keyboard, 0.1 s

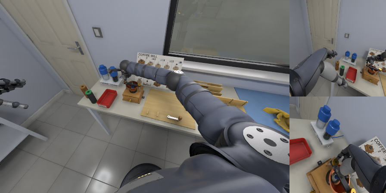R -155 512 614, 0 100 0, -26 0 96, 9, tips 14 30 124, 16 64 126, 7 45 70, -10 42 61, -21 41 56. L -470 271 251, 53 65 54, 50 28 -82, 96, tips 15 12 123, 21 -106 124, 4 -106 125, -13 -107 122, -28 -104 102. Base. Head -24 49. Camera 672, 0 75 66, 100 0 0

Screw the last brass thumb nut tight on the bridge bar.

R> thumb 0 -7 1 index -1 7 1
